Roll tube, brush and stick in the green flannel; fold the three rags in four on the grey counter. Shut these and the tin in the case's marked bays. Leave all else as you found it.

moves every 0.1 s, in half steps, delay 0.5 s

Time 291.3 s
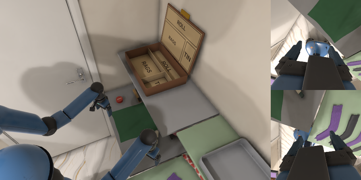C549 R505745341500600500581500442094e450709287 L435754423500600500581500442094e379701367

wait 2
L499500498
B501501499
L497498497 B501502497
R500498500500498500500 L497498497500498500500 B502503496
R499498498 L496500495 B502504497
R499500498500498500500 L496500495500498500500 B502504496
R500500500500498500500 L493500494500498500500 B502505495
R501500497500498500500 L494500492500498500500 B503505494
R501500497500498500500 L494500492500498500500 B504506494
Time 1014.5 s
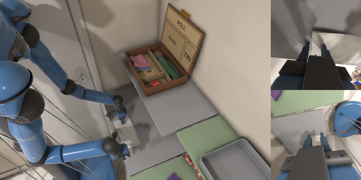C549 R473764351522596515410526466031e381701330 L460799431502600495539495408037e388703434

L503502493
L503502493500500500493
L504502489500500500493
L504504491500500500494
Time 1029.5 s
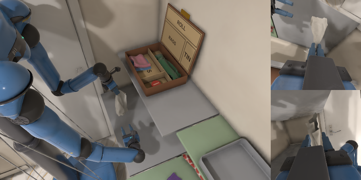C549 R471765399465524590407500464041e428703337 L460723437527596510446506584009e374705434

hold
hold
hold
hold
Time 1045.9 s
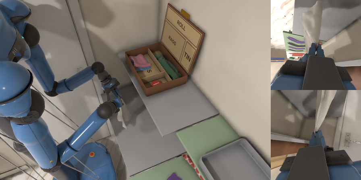C549 R465718418517563576408538488002e396704324 L466725426548582468575481564009e364705434

R505498491486498499500 L506500485489514489500
R505496491484498498500 L506500485489512489500
R505496491484498498500 L506498485487512490500
R504498491485498501500 L505498482487514490500
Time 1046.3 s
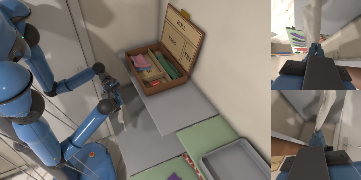C549 R466717416516571568410539481002e400704327 L467725422550575456580481558009e363705433

R504498491485498501500 L505500482489514489500
R502498490483498500500 L506500485489514489500
R502498490482498502500 L506498485487514490500
R502498490484500502500 L504498484487512490500
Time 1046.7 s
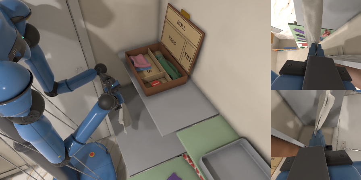C549 R468716414516579560411537475002e405705331 L469725419550566444584480551010e363705433

R502498490484500502500 L504500484489512489500
R500500489486500503500 L504498484489512489500
R499500491489500502500 L502498488490510492500
R500500494491500501500 L502500490493508495500
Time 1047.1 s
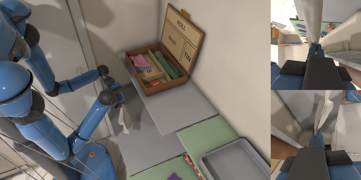C549 R468716412516585550411534470002e409705335 L470725415548557433587478544010e365705433

R501498496494500500500 L503500493495506496500
R501498498496500500500 L501498496
hold
hold
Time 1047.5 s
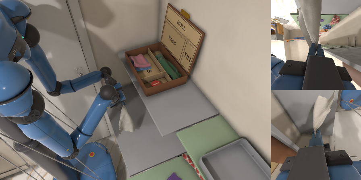C549 R469715409514591539410529466002e413705338 L471725412546546424589475538010e368705434

hold
hold
hold
hold
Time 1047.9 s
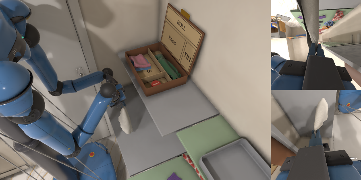C549 R469715408514593534410526465002e414705340 L471725410544542420590474535010e369705434

hold
hold
hold
hold
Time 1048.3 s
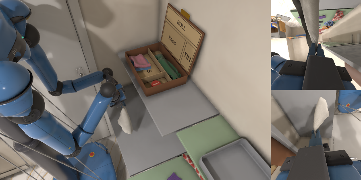C549 R469715408514593534410526465002e414705340 L471725410544542420590474535010e369705434

hold
hold
hold
hold
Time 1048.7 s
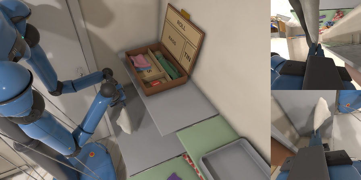C549 R469715408514593534410526465002e414705340 L471725410544542420590474535010e369705434

hold
hold
hold
hold
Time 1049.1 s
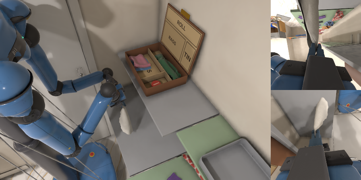C549 R469715408514593534410526465002e414705340 L471725410544542420590474535010e369705434

hold
hold
hold
hold
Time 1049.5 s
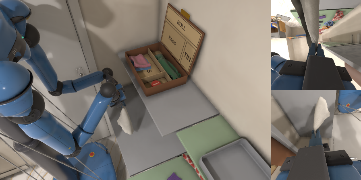C549 R469715408514593534410526465002e414705340 L471725410544542420590474535010e369705434

hold
hold
hold
hold
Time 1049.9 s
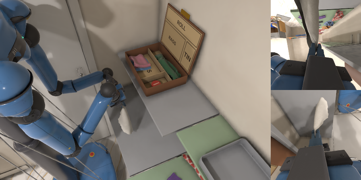C549 R469715408514593534410526465002e414705340 L471725410544542420590474535010e369705434

hold
hold
L500500500500500500510
hold
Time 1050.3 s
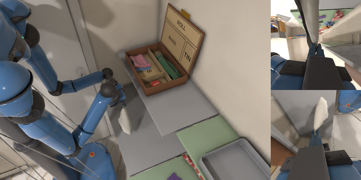C549 R469715408514593534410526465002e414705340 L471725410544542420590474535010e369705434

hold
hold
hold
hold
hold
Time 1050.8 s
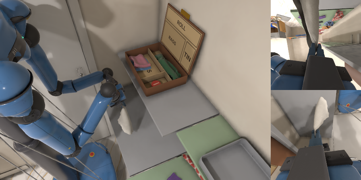C549 R469715408514593534410526465002e414705340 L471725410544542420590474535010e369705434

hold
hold
L501504498499500502500
L501512496497502503500
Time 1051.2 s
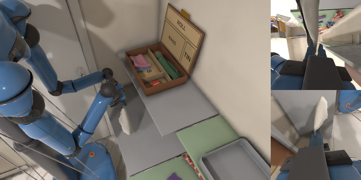C549 R469715408514593534410526465002e414705340 L471725410544542420590474535020e369705434

L501518496493502506500
L503522497493500506500
L503524497493502506500
L501524496493502506500
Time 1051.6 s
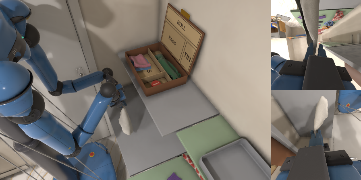C549 R469715408514593534410526465002e414705340 L471725410544542420590474535020e369705434

L501524498493498506500
L501524498493494506500
L501524498493494506500
L500524500493494506500
